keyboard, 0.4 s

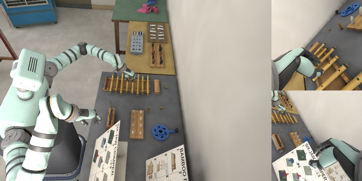R -157 680 363, 0 100 0, 96 0 29, 22, tips 13 22 105, 18 56 105, 4 56 105. L 5 977 865, 2 100 0, -100 2 3, 19, tips 12 -24 104, 18 -55 105, 3 -55 105. Base. Camera 1063, 4 78 62, 100 -5 0

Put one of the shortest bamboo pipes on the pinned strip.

R> x1 L> d17 f24 w41 l1
